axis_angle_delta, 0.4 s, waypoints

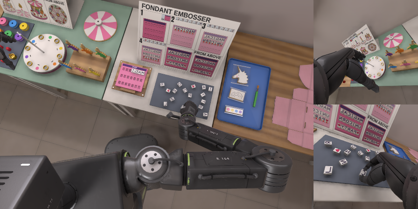R 276 -382 36, 19 18 -97, 70 -71 0, 6, tips 12 26 104, 13 54 105, 5 37 57, -8 34 51, -17 33 46. L 511 204 350, 0 0 -100, -100 0 0, 81, tips 13 10 103, 18 -89 104, 3 -90 105, -11 -90 102, -24 -88 86. Base. Camera 140 -239 909, 20 -2 -98, -17 -99 -1

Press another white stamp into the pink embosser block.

right position: 6.9 2.5 4.2; rotation: 0.00 0.02 1.00 4.0; gripper: 0.0; thumb: 0.1 1.1 -0.3; index: 0.2 -1.1 -0.3; middle: 0.0 0.0 -0.3; ring: 0.0 0.0 -0.3; little: 0.0 0.0 -0.2
left position: 0.0 0.0 0.0
base: 0.0 0.0 0.0
